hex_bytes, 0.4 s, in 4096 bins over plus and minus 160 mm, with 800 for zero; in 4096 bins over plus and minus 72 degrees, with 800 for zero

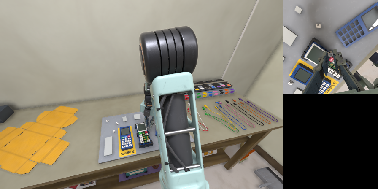R 46 575 477, 0 100 0, 89 0 -45, 15. Base. Camera 659, 0 57 82, 100 0 0

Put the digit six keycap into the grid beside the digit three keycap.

5C387987C805809460EB3800800800
